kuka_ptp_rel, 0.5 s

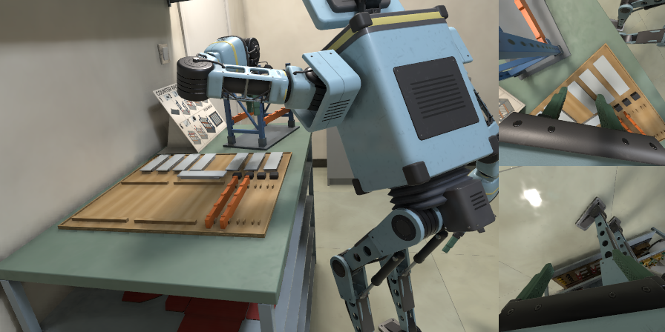R joints -7 17 9 55 87 -49 59, 27 -334 388, 17 53 -83, -76 60 23, 110. L joints 153 73 -103 132 -69 97 -36, 352 312 1029, 0 -1 -100, -99 10 0, 54. Torso joints 388. Base. Camera -704 837 1271, 85 -39 -36, -45 -89 -10

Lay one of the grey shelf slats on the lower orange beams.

L: PTP_REL {A1 -3.78, A2 5.39, A3 0.68, A4 -17.91, A5 -7.78, A6 5.30, A7 -8.07}
